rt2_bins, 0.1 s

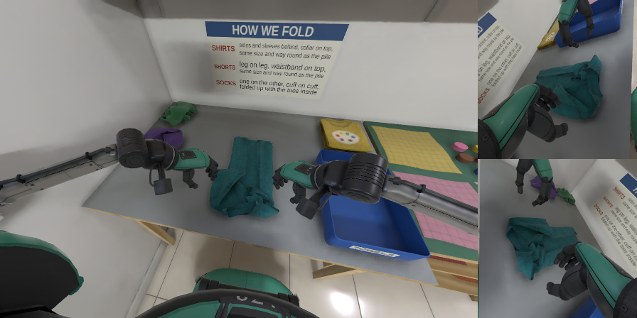R 373 -81 108, 1 0 -100, 75 67 1, 40, tips 15 19 124, 21 74 126, 4 75 125, -12 75 121, -28 77 109. L 377 167 108, 1 0 -100, -68 73 -1, 41, tips 15 -19 124, 21 -75 125, 4 -75 125, -13 -75 122, -28 -77 109. Base. Head 9 43. Camera 131 12 521, 64 11 -76, 15 -99 -2

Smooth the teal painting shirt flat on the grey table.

0 132 126 131 128 128 131 148 128 128 128 128 128 128 128 128 128 128 128 128 128 128 128 132 130 131 128 129 126 147 128 128 128 128 128 128 128 128 128 128 128 128 128 128 128 128 128 128 128 128
